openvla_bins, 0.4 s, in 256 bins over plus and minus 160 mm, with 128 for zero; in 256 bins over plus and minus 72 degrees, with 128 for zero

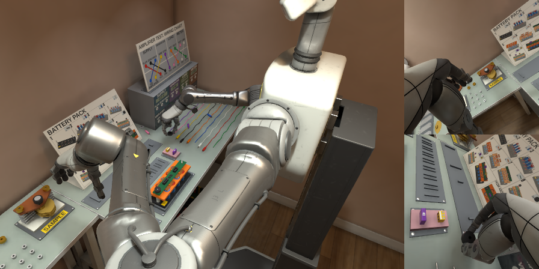R -166 -11 1519, -6 77 63, -92 21 -34, 9, tips 16 33 134, 17 69 135, 7 47 69, -11 45 61. L -306 127 765, -6 78 62, 89 32 -33, 104, tips 9 10 133, 25 -112 135, 7 -113 135, -11 -113 131. Base. Camera 1013, 5 -78 -62

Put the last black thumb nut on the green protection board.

146 150 75 130 105 110 0 128 128 128 128 128 128 128 129 128 128 128 128 128 128 128 128 128 128 255 128 128 128 128 128 128 128 128 128 128 128 128 128 128 128
